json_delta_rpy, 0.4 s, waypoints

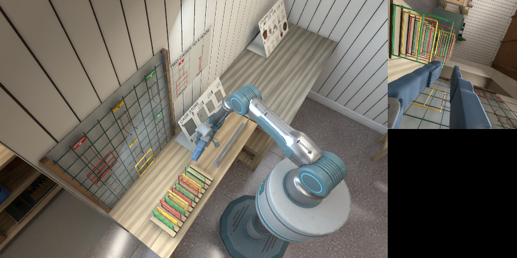R 535 79 239, -7 99 -9, 2 9 100, 24. Base. Camera 254 536 1467, 27 -42 -87, -82 -57 2

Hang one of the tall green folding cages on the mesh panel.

{"arm": {"position": {"x": -9.8, "y": 5.1, "z": -21.0}, "rotation": {"roll": -0.3, "pitch": -0.2, "yaw": 8.8}}}
